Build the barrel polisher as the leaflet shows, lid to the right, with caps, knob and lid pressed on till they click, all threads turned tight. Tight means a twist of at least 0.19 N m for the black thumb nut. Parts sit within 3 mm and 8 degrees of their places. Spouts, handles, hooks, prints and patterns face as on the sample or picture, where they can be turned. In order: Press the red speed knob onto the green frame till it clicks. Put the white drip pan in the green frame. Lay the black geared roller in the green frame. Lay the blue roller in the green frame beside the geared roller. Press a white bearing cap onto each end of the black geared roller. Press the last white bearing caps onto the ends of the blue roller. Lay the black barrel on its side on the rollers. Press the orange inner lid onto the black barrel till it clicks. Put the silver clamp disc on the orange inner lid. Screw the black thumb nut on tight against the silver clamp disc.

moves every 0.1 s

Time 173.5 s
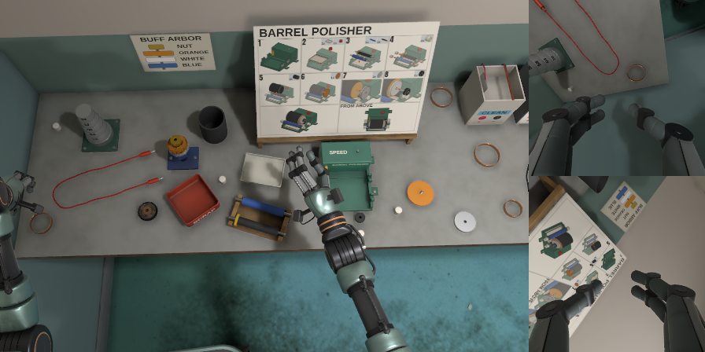C568 R517750361466499594439424478039t500471645i512527646m488527646e555730231 L353763342479593531461521410031t500525646i512476647m488476647e374752257

R498527501475501502500
R502526498476503501500
R506525496477505500500
R509525493478507500500
R510523491479508499500
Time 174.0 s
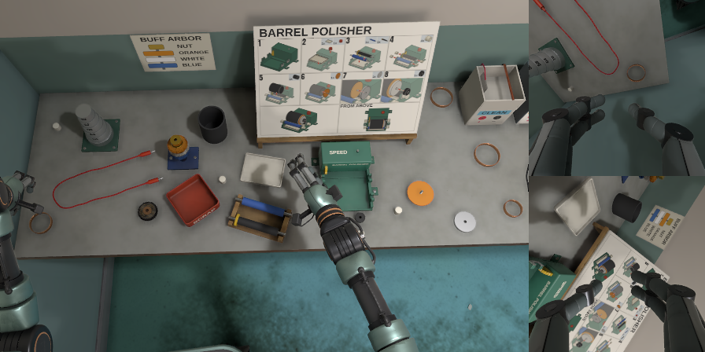C568 R519766360473540588441421517039t500471645i512527646m488527646e557727234 L353763342479593531461521410031t500525646i512476647m488476647e374752257

R512522489480509498500
R515520487481510497500
R516518485482510497500
R516516484483510497500
R517514484483511496500
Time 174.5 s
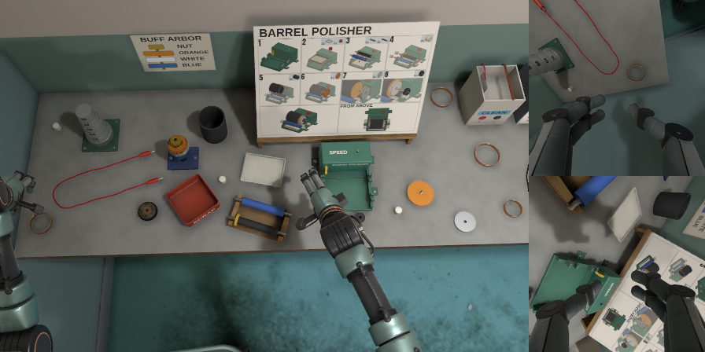C568 R528779353490569572445436554039t500471645i512527646m488527646e558726236 L353763342479593531461521410031t500525646i512476647m488476647e374752257

R517511483484511496500
R516509483485511497500
R515507483486512498500
R514504484487512498500
R512502484488511498500
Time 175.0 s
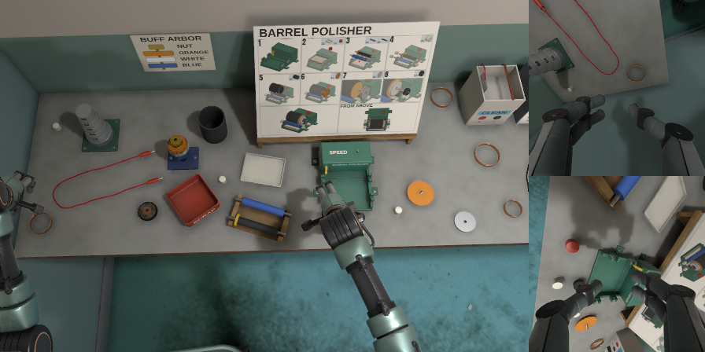C568 R537784344507586550457458580039t500471645i512527646m488527646e557727239 L353763342479593531461521410031t500525646i512476647m488476647e374752257

R510501485488511499500
R508499486488511500500
R506497488489511501500
R504496489490510502500
R501495491491509503500
